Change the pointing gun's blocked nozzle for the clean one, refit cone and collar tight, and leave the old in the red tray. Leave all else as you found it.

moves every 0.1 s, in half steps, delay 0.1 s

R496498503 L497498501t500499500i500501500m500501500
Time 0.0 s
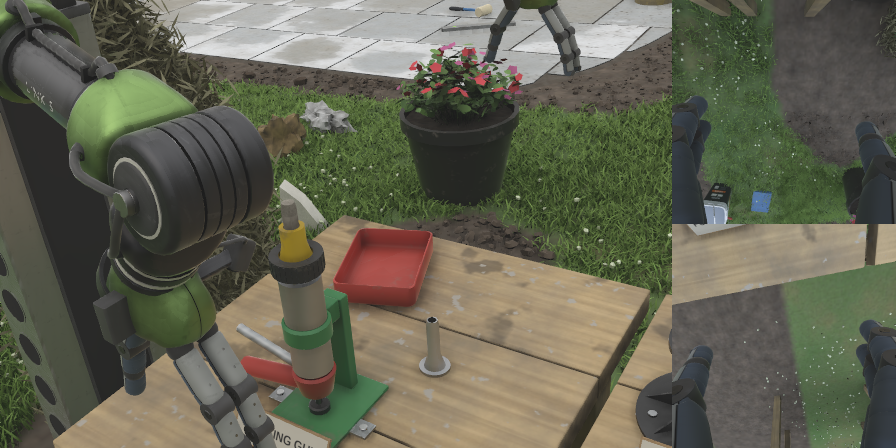C529 R459604364500600500576500435126t500425646i512574647m488574647e416518412 L567604560500600500424500565126t500575645i512426647m488426647e496531548

R494498494498502499500 L496496500498504499500t500491500i500509500m500509500
R490500481496504495500 L496494500498512499500t500488500i500512500m500512500
R477502463494508494500 L492490494496522498500t500489500i500511500m500511500
R460504447493512492500 L489486487495532497500t500489500i500511500m500511500
R442502438494516494500 L482484479493540496500t500489500i500511500m500511500
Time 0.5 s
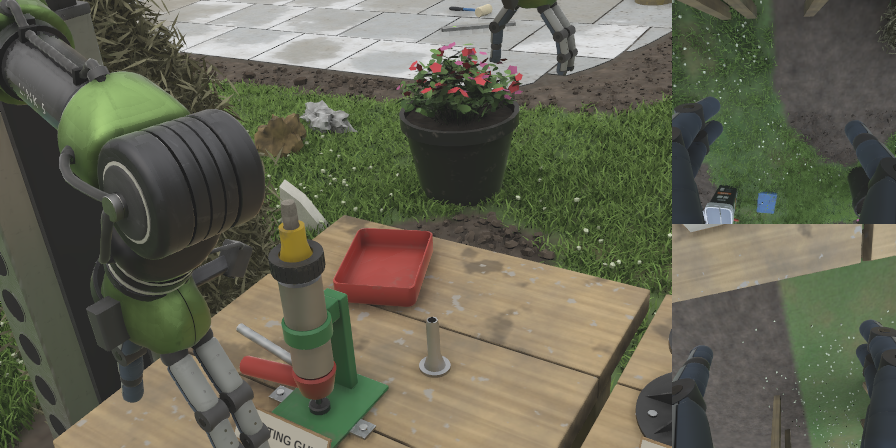C529 R458604362501600498575498434126t500425646i512574647m488574647e415517411 L567603560500600499428501569109t500564646i512438647m488438647e494532548

R433502435494518494500 L477482472493546496500t500489500i500511500m500511500
R427500437496518495500 L472482467493548496500t500489500i500511500m500511500
R426500443496518498500 L470482462493548496500t500497500i500502500m500502500
R435500452496516498500 L468484458492548498500t500486499i500510500m500510500
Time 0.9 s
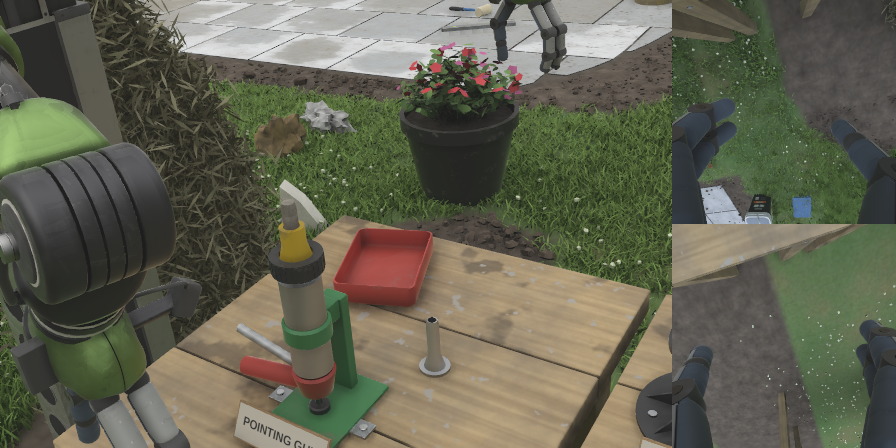C529 R449605351504600495568493427126t500425646i512574647m488574647e409518406 L564601555501600495447505584082t500550646i512451647m488451647e487537546

R448498466498512499500 L466484453492548498500t500500499i500500499m500500499
R466498480498508499500 L464484449494548499500t500488499i500510499m500510499
L461484445495550497500t500502500i500500499m500500499
L458484442495550497500i500499500m500499500
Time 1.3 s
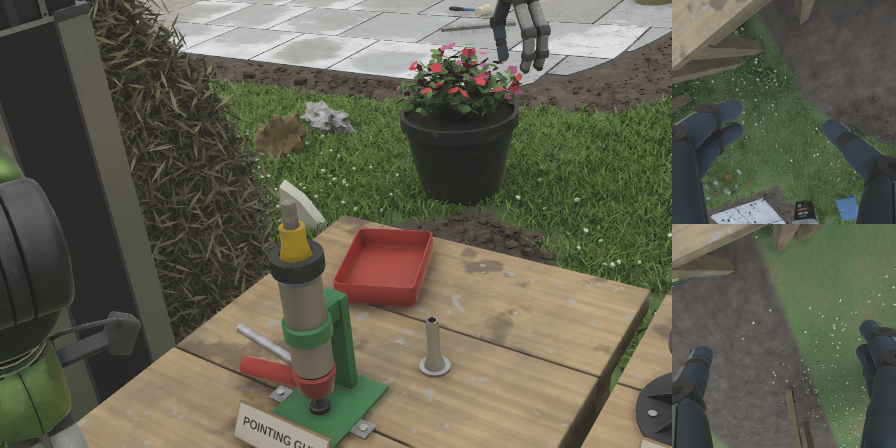C529 R440605344505600493562492422126t500425646i512574647m488574647e405517402 L559598547500600490472510596070t500543645i512456646m488456646e477542544

L456484438495550497500i500497500m500497500
L453484434494548499500
L451484431496548500500
L448484427496548500500
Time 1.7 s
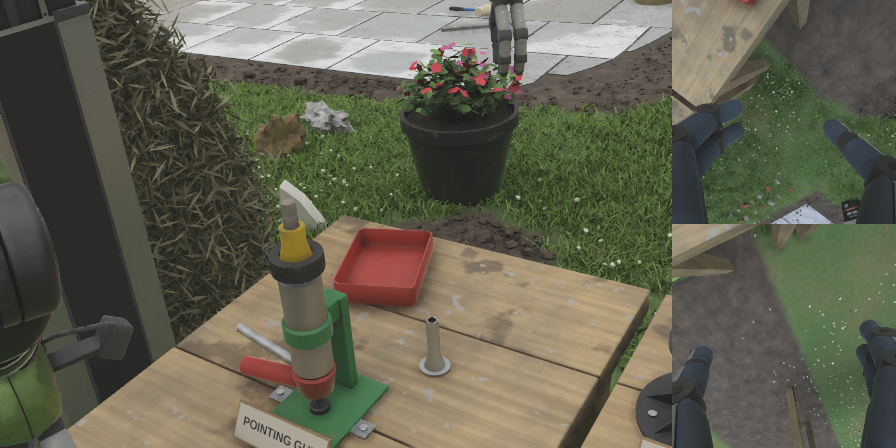C529 R439605343505600493561492422126t500425646i512574647m488574647e404517402 L552596537499599488501512599071t500545645i512456646m488456646e468546542

L446484426496548498500
L444484423496548498500
L443484420498550499500
L441484415498550499500
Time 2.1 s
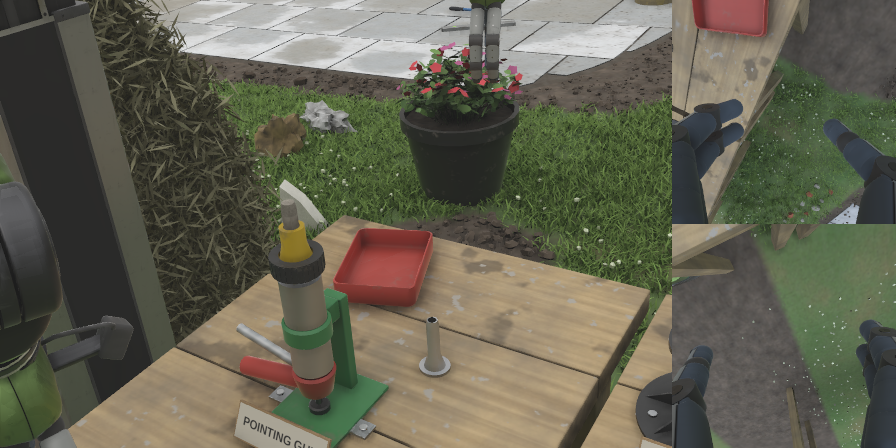C529 R439605343505600493561492422126t500425646i512574647m488574647e404517402 L544593524495599487528514595072t500545645i512456646m488456646e459548541

L439484414498550499500
L437484410498548499500
L436484407499548497500
L435484405499548497500
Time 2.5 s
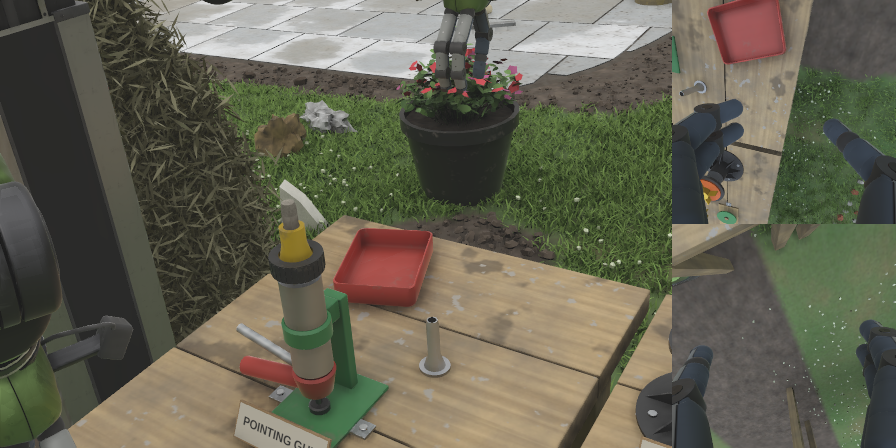C529 R439605343505600493561492422126t500425646i512574647m488574647e404517402 L534590510492599488554514583072t500545645i512456646m488456646e452549540

L432484403499548497500
L431484400499548497500
L428484396499550497500
L426484393499550497500
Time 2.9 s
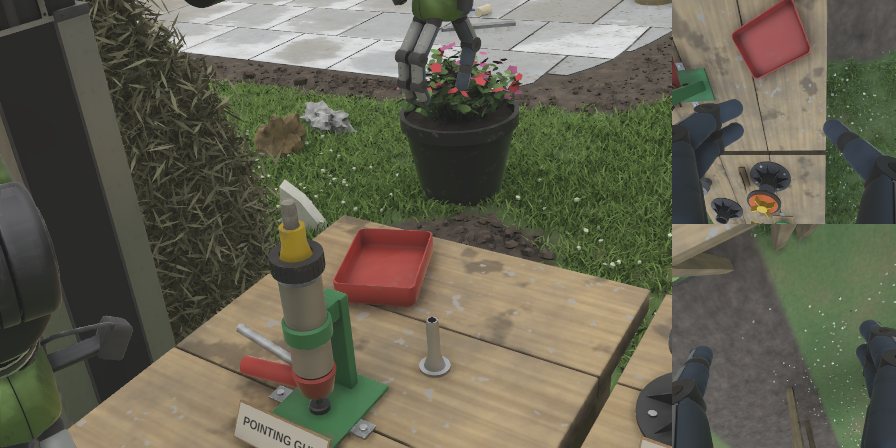C529 R439605343505600493561492422126t500425646i512574647m488574647e404517402 L523588493492599491575512565072t500545645i512456646m488456646e448550539

L424484392499548497500
L423484389500548496500
L421484388500548496500
L420484385500548496500
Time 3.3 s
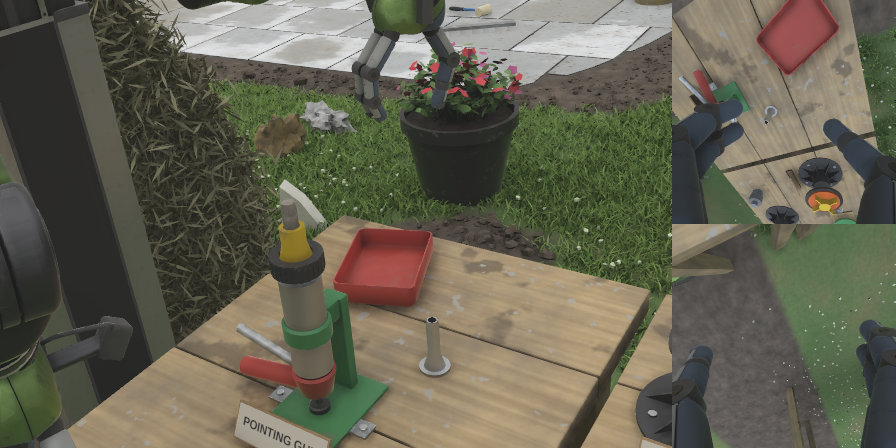C529 R439605343505600493561492422126t500425646i512574647m488574647e404517402 L510585475492599494591510541072t500545645i512456646m488456646e447550536

L420484385500548496500
L420484385501546494500
L420484385501546494500
L419484384501544494500
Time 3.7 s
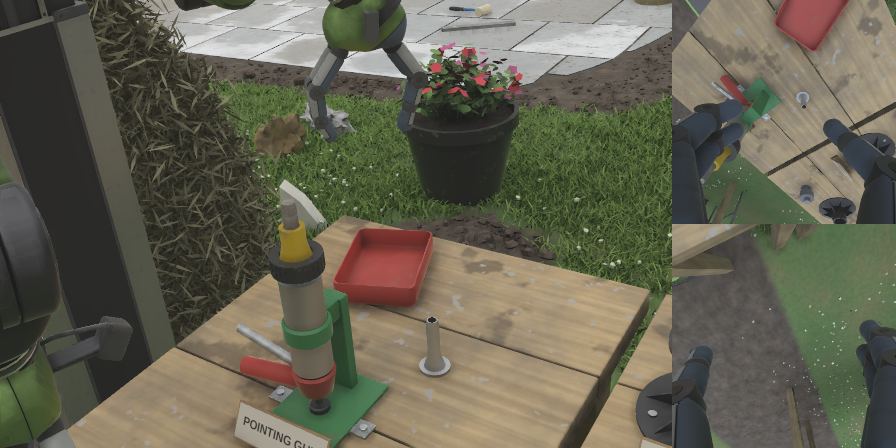C529 R439605343505600493561492422126t500425646i512574647m488574647e404517402 L497583455494600498599506514072t500545645i512456646m488456646e447548529

L419484384501544494500
L424484392499540493500
L432486403498536495500
L446490426498528495500
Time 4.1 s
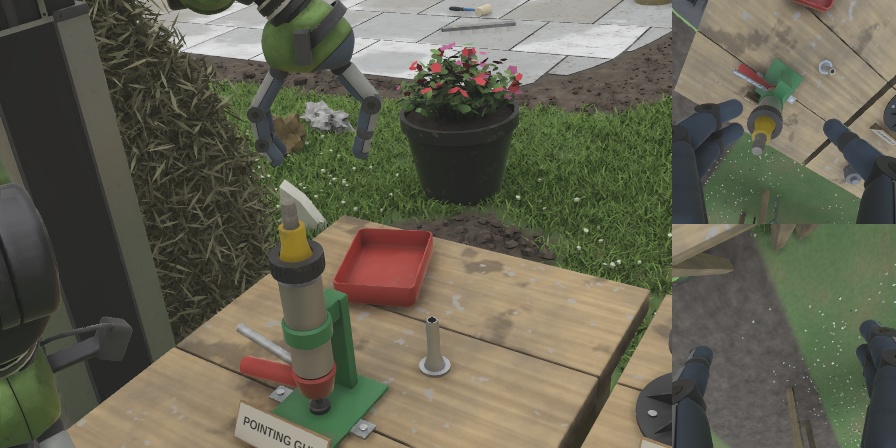C529 R439605343505600493561492422126t500425646i512574647m488574647e404517402 L484581435498600500599502489072t500545645i512456646m488456646e446546518

L464492452499518497500
L479496475
hold
hold
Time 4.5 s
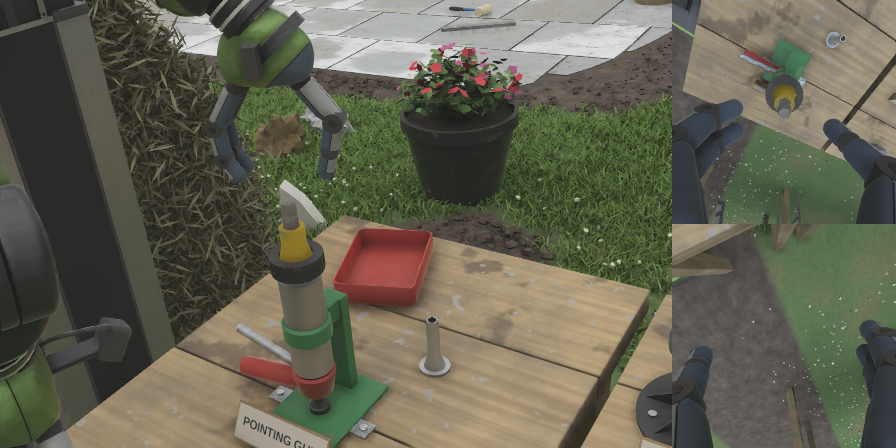C529 R439605343505600493561492422126t500425646i512574647m488574647e404518402 L477579425500600500597500476072t500545645i512456646m488456646e444543512

hold
R498496504 L501498503
L501498503500502500500
hold
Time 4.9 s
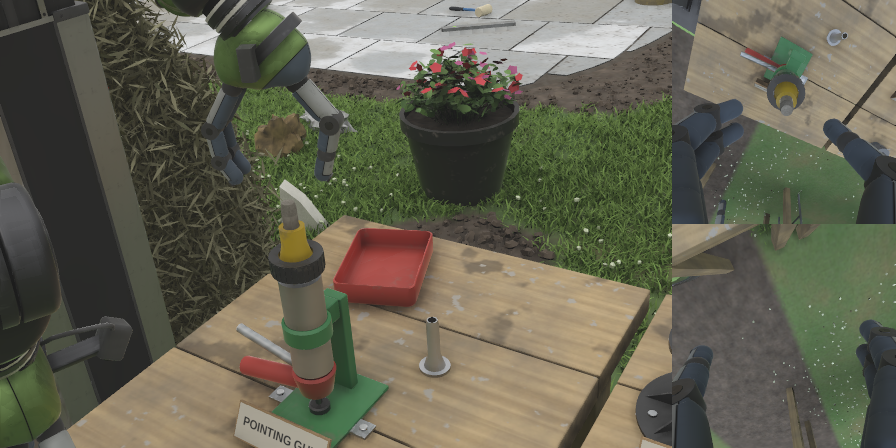C529 R439605343505600493561492422126t500425646i512574647m488574647e404518402 L477579424500600500597500476072t500545645i512456646m488456646e444543512

R497494505
R496492507
hold
hold
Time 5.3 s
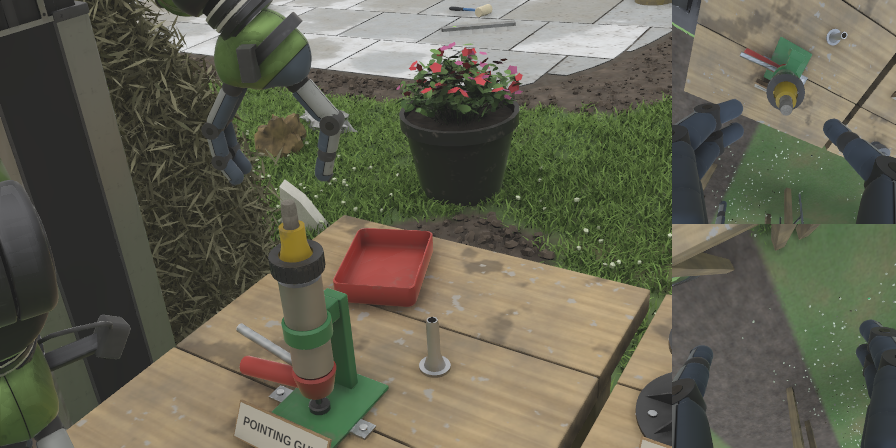C529 R439604343505600493561492422126t500425646i512574647m488574647e404518403 L477579424500600500597500475072t500545645i512456646m488456646e444543512

hold
hold
L501510503500510500500t500499500i500501500m500501500
L503522504500522500500
L503536504500536500500
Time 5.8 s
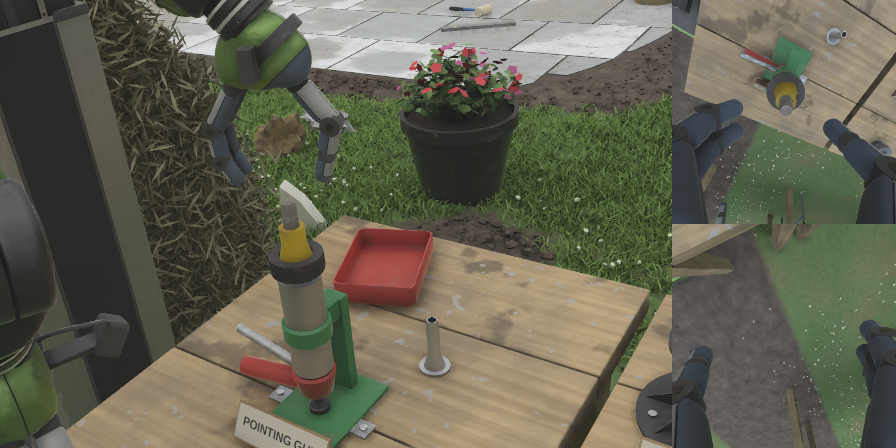C529 R439604343505600493561492422126t500425646i512574647m488574647e404519403 L477580424500600500596500473071t500544645i512456646m488456646e444543512

L503544504498544499500
L503546504498548499500
L503548504498550499500
L503548504500550500500
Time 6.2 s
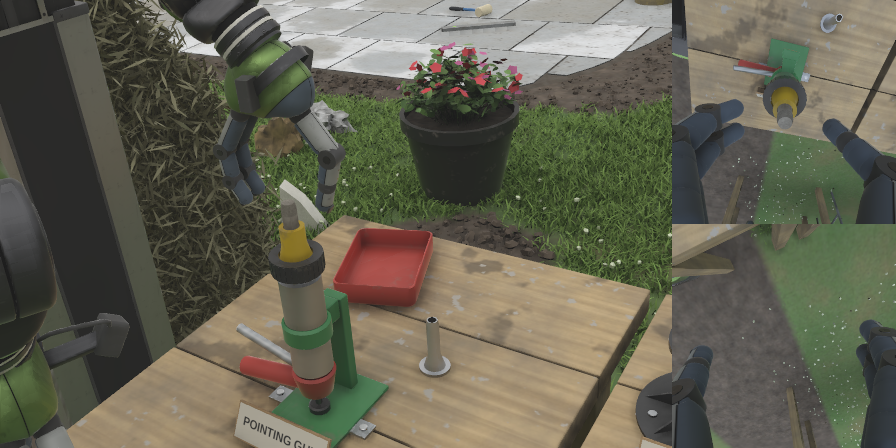C529 R439604343505600493561492422126t500425646i512574647m488574647e404519403 L477589424500600501584500447070t500544645i512457646m488457646e444546517

L501548503499550502500
L498550504499550502500
L498548504497548501500
L501548503498548499500
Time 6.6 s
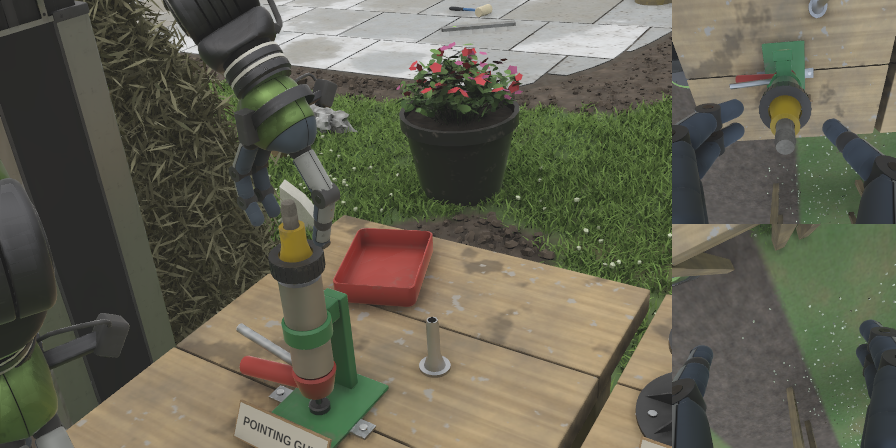C529 R439604343505600493561492422126t500425646i512574647m488574647e404519403 L477596424500600501568501427070t500544645i512457646m488457646e445546520

L500546504498546499500t500496500i500505500m500505500
L501538503498540499500t500488500i500512500m500512500
L501528503497530501500t500488500i500512500m500512500
L501516503t500496500i500503500m500503500
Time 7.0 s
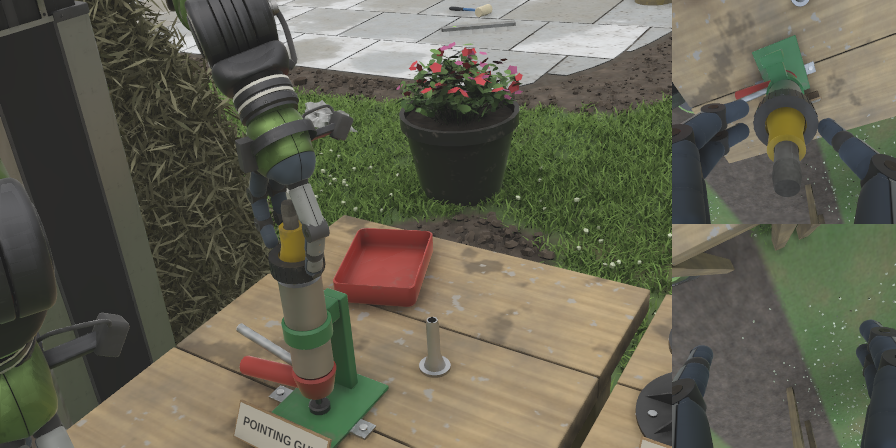C529 R439604343505600493561492422126t500425646i512574647m488574647e404519403 L478603424501600500547500412057t500538646i512464646m488464646e445547523

L497510505500508500500t500495499i500501500m500501500
L497504505t500484496i500509498m500510498
Lt500473492i500519496m500519496
Lt500473491i500518496m500519496
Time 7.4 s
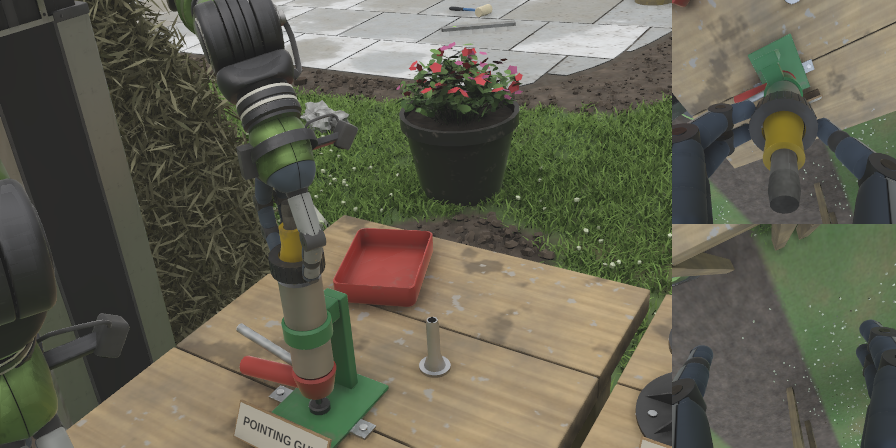C529 R439604343505600493561492422126t500425646i512574647m488574647e404519403 L478605424501600500542499409049t500534645i512468646m488467646e445547524

Lt500469489i500522494m500524494
Lt500469490
hold
L497500505499486502500
L495500504501460503500
L495500504502426501500
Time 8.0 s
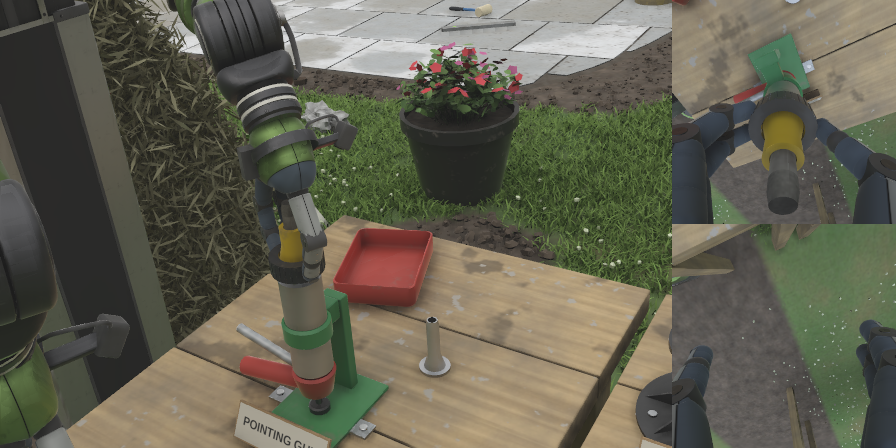C529 R439604343505600493561492422126t500425646i512574647m488574647e404519403 L478605424500600500545500411049t500534644i512468646m488467646e445547523

L494500503502392501500
L494500503500368500500
L494500503498356499500
L495500502499352497500t500474493i500518496m500519496
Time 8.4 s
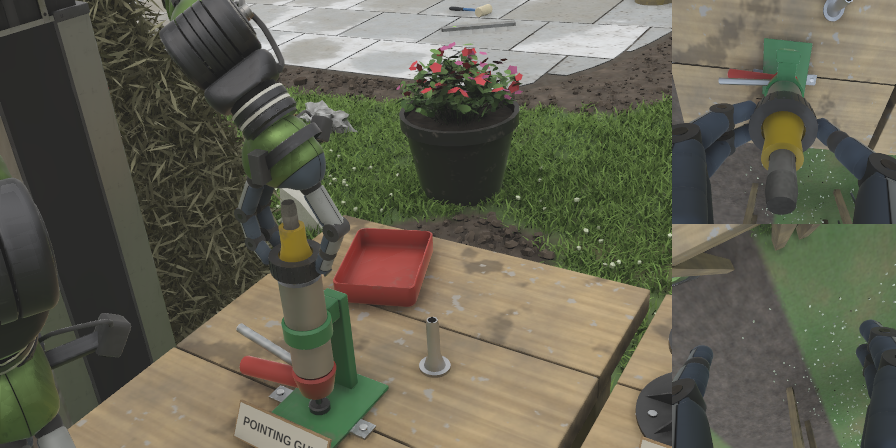C529 R439604343505600493562492422126t500425646i512574647m488574647e404519403 L478605424499600500587501451048t500534644i512469646m488468646e444546519

L495500502501352498500t500477495i500516497m500517497
L496498500501352498500t500480495i500514497m500515497
L497500501501352498500t500481496i500512498m500513498
L497500501503364499500t500490498i500506499m500507499
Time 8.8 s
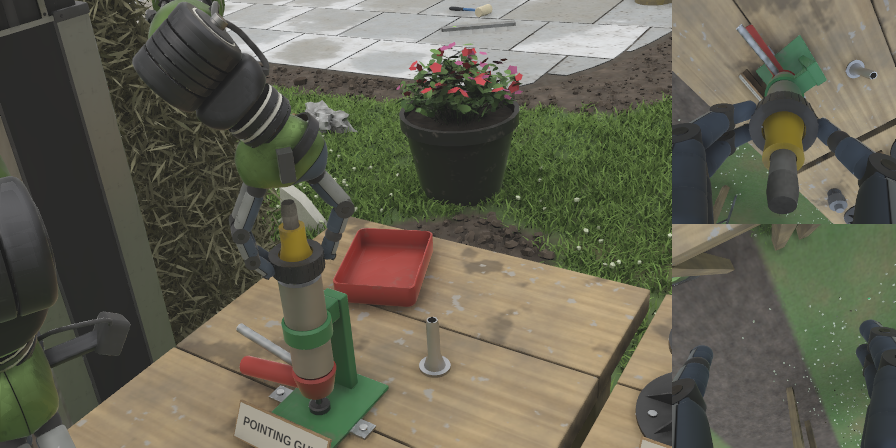C529 R439604343505600493562492422126t500425646i512574647m488574647e404519403 L477605424500600499595501532049t500535645i512469646m488468646e445540506

L499498502503382499500t500499500i500500501m500500501
Lt500501500i500498500m500498500
L501500503500490500500t500502500i500497500m500497500
L501500503500552500500t500502500i500496500m500496500
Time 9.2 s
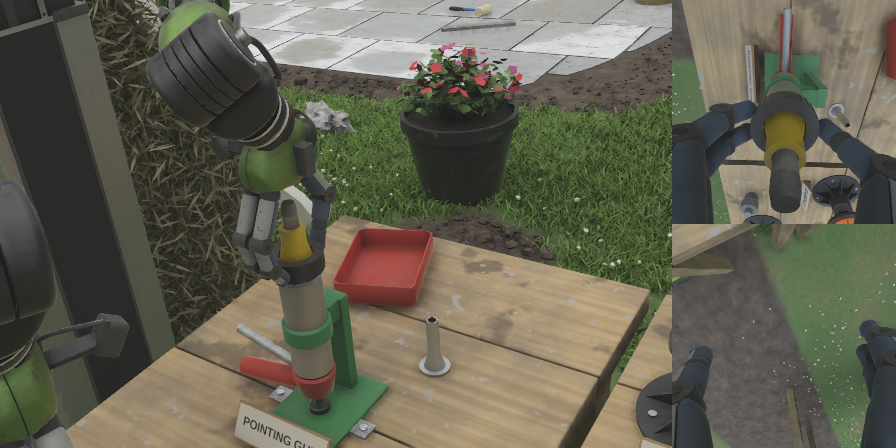C529 R438604343505600493561492422126t500425646i512574647m488574647e404519403 L477605424500600500561500579053t500537645i512467646m488466647e449533494

R499496506 L499498502500600500500t500503500i500495500m500495500
L500496504500626500500t500504500i500495500
L499496506498638499500t500503501
L499496506498642499500t500501501
